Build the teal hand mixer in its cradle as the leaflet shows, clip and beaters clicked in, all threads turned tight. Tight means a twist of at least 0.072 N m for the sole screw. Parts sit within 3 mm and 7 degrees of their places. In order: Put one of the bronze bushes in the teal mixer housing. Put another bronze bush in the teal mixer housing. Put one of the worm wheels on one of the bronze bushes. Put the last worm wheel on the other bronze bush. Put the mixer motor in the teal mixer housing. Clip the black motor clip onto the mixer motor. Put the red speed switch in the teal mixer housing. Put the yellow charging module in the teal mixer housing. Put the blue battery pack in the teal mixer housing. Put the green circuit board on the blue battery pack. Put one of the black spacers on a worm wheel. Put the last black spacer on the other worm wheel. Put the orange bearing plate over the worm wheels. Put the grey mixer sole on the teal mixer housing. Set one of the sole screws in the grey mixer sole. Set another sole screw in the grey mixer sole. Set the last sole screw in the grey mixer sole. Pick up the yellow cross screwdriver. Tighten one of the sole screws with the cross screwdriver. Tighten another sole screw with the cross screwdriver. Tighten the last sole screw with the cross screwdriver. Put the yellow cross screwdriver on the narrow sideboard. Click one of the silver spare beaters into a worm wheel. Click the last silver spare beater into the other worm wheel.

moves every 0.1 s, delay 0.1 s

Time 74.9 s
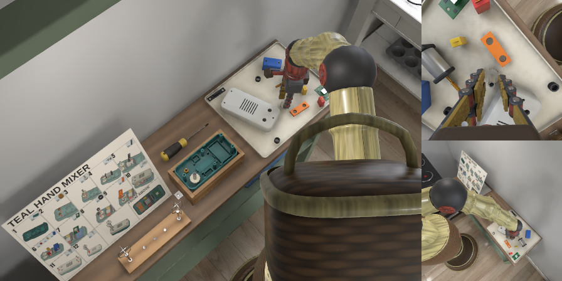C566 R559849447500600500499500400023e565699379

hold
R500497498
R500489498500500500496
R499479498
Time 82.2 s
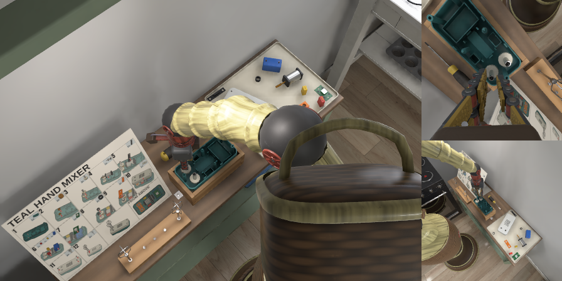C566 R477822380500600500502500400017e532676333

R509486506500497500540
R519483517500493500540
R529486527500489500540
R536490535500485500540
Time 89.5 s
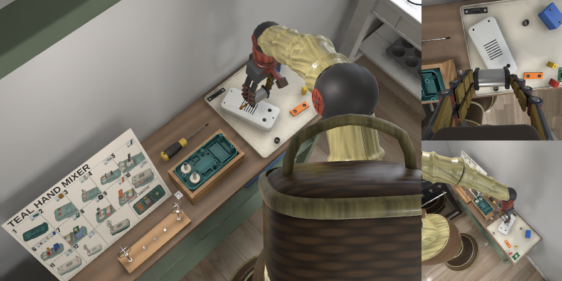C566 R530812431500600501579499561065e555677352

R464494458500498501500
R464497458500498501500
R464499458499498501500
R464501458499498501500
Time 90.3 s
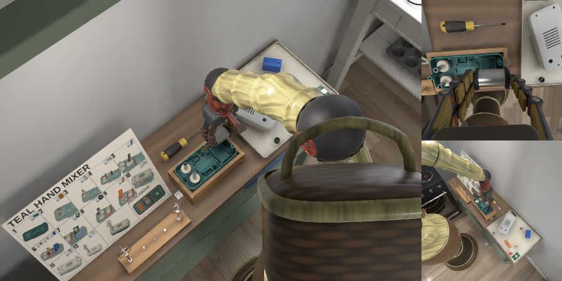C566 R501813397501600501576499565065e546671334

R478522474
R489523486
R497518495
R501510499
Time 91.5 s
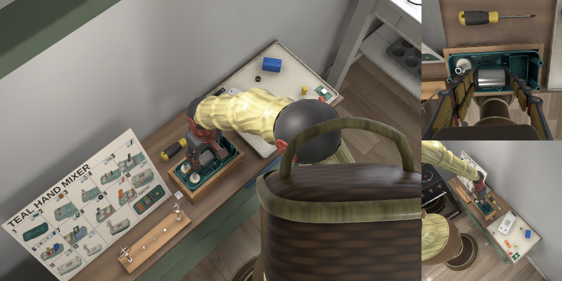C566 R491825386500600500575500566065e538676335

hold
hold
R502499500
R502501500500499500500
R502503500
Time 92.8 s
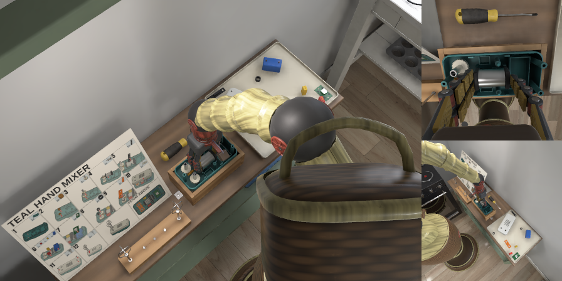C566 R492829386500600500575500566065e536678337

R501503500
R501503499
R502502499
R502501499
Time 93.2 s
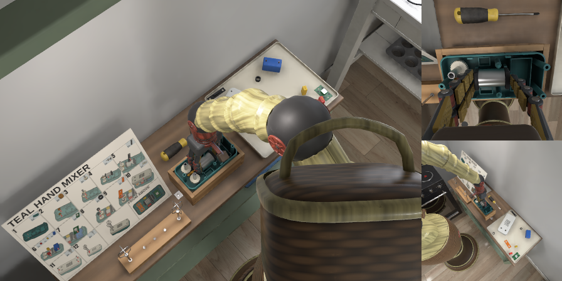C566 R492832386500600500575500566065e535679338

hold
hold
R501498500
hold
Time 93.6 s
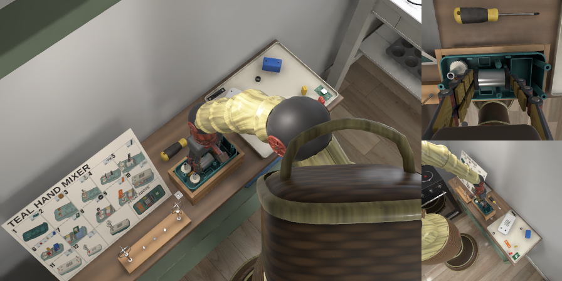C566 R492832386500600500575500566065e535679338

hold
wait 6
R501498499500500500510
R501498499500500500503
R502496499
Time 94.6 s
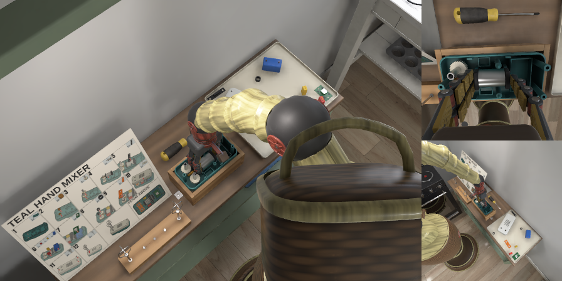C566 R492832386500600500575500566065e535679339

R502492499
R502486499
R501480499
R501478499
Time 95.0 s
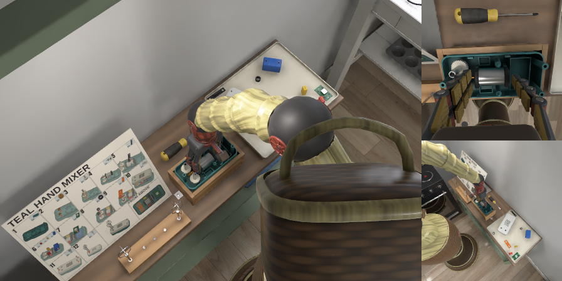C566 R492829386500600500575500566070e536678337

R502482499
R502489499
hold
hold
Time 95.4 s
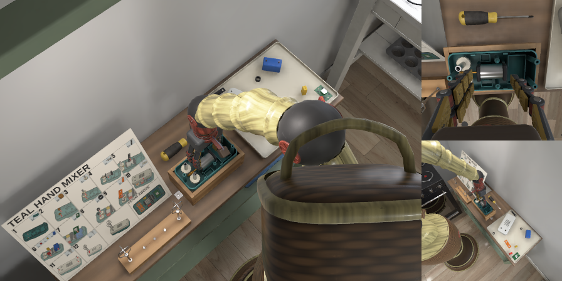C566 R492823386500600500575500566068e539675334

hold
hold
hold
hold
R502497499
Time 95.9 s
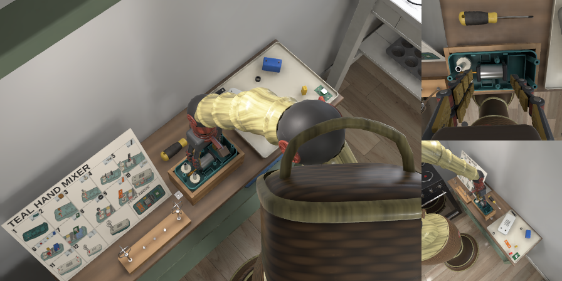C566 R492822386500600500575500566068e539675334

hold
hold
hold
R502493503500500501470
R503489509501500501500
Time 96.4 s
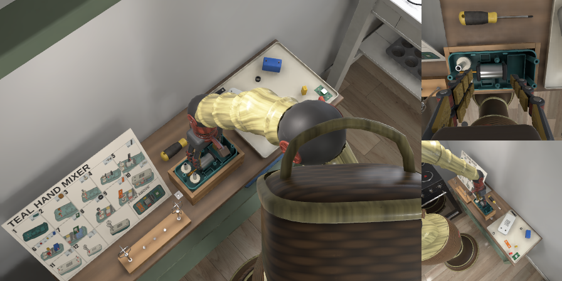C566 R492822386500600500575500566068e539674334

R504488524502500502500
R506492537503500502500
R508496549505501504500
R508499555507501505500
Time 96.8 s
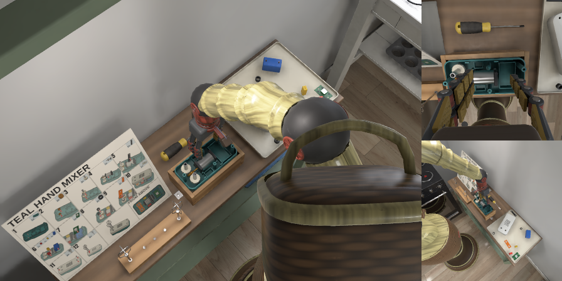C566 R493819395498600502575500566064e541674336

R508501557508501506500
R508503556509501506500
R509506555509501506500
R509509555509501506500
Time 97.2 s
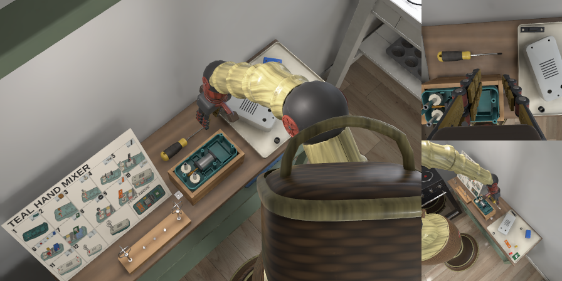C566 R495820418490599511576501565038e543678346

R508513555509501507500
R508517554509501507500
R508522551509501506500
R507527547509502505500
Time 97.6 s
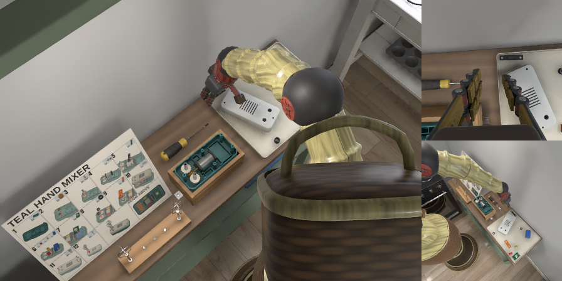C566 R497826441481596521577501564038e544686358

R506534537507501505500
R505538526506501504500
R503533514
R501522504503500501500
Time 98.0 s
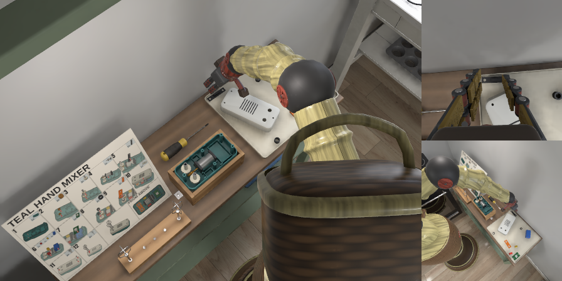C566 R499840458475592530578501563038e544699369

R501510499
R501502498
hold
hold
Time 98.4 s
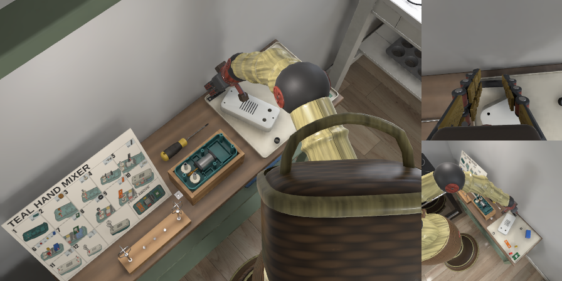C566 R499846459474591532578500563038e543704372

hold
hold
hold
R501499499
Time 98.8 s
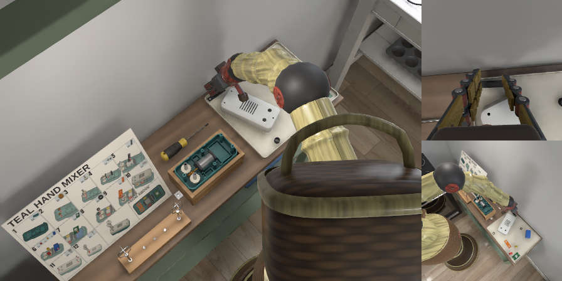C566 R499846459474591532578500563038e543704372

hold
hold
hold
R502503499
R502509499500501500500
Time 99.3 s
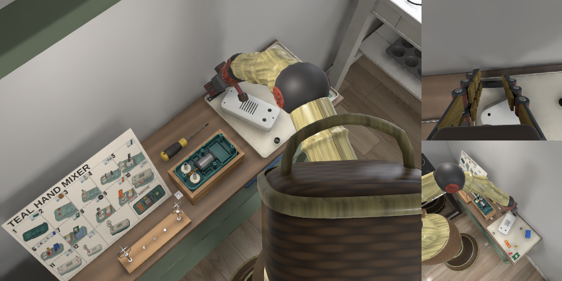C566 R499847459474591532578500563038e543704372

R503514498
R502515499
R502513498
R501509498
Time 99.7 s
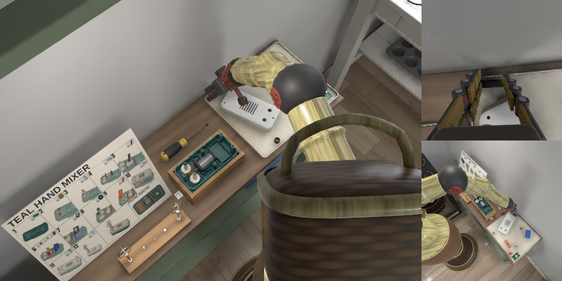C566 R499853459475591532578500562038e542708373

hold
hold
hold
R501499500
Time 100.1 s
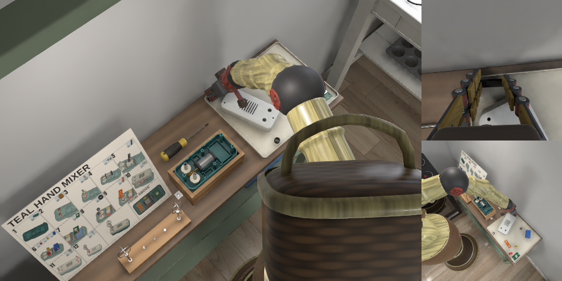C566 R499855458475591532578500562038e542710374

hold
hold
R502499500500500500481
hold
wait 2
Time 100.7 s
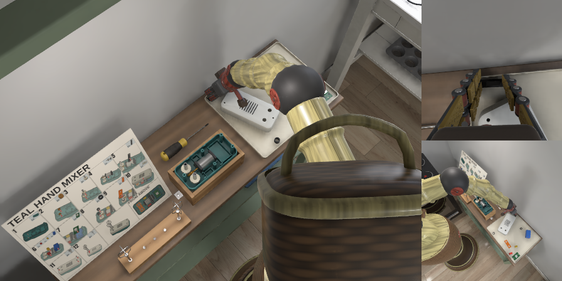C566 R499855459475591532578500562038e542710374

hold
hold
hold
R502497499
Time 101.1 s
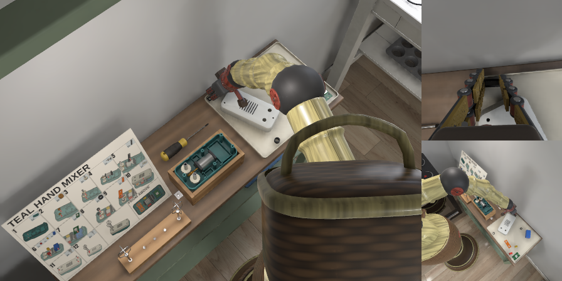C566 R499855459475591532578500562025e542710374

R502491499
R502482500500499501492
R507471502500497501500
R515466504500494500500
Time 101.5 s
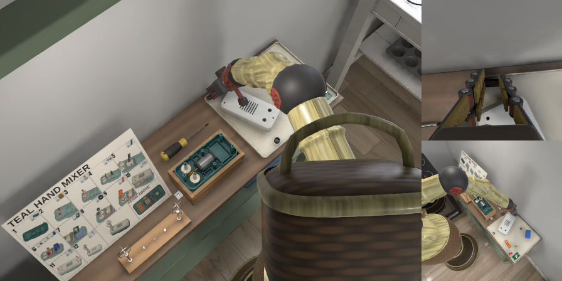C566 R499852459474591532578500563025e543708373

R526468511500491500500
R535477516500488500500
R542492519500486500500
R543503520500486500500
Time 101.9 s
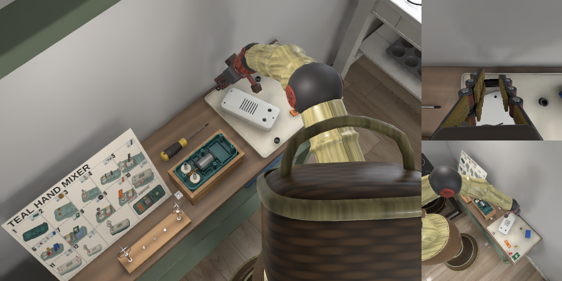C566 R506841462471591529572500570025e551703371

R538518516500487499500
R529526512500490499500
R517528506501493500500
R508522503501496500500
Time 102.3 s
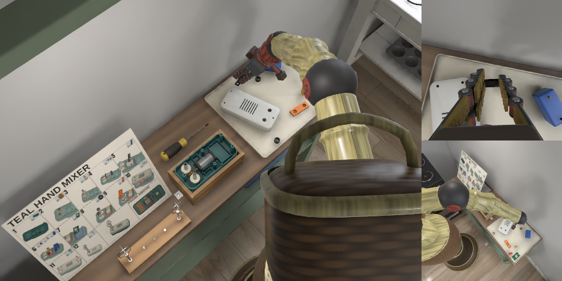C566 R523846470466592522555501583025e559711379

R502516500
R501510498
R500505498
hold
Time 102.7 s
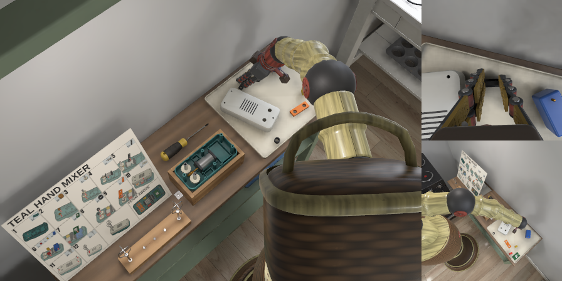C566 R525854471465591521552500585025e561717382

hold
R500499499500500500513
hold
hold
hold
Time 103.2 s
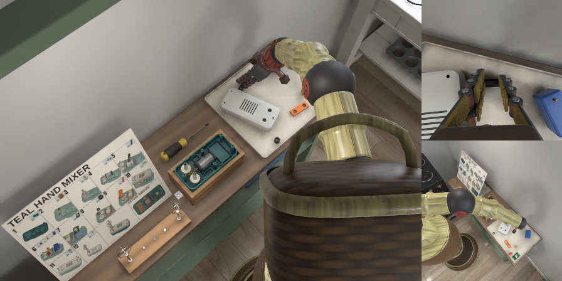C566 R525855471465591521552500585025e560717382

hold
hold
hold
hold
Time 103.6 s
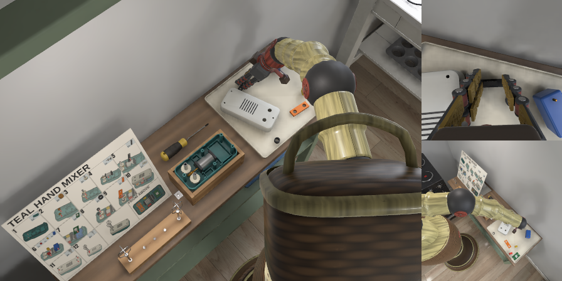C566 R525855471465591521552500585038e560717382

R501494499
R501486499
R500480500500506499500
R500480499498517497500
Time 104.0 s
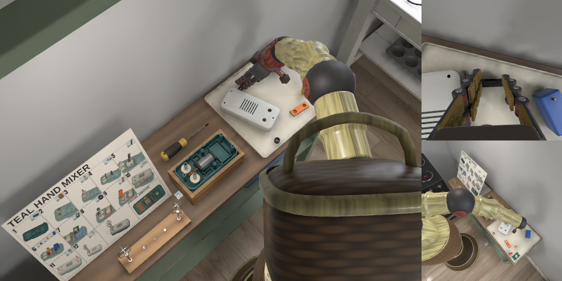C566 R525853471465591521552500585038e561716381

R500485499495525495500
R500491499494529495500
R500495500493530495500
R500496499493531495500
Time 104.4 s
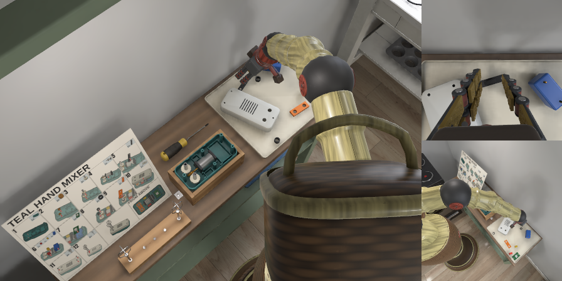C566 R526847471478594525576501565038e556708380

R501494500492533496500
R501495498491535497500
R501494499490537498500
R500494499490537499500
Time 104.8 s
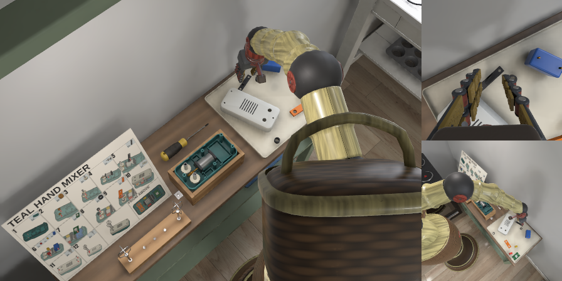C566 R526846471494598520597501524038e550707381

R500494499490537501500
R500496498491532502500
R500496499493526502500
R500497499495521502500
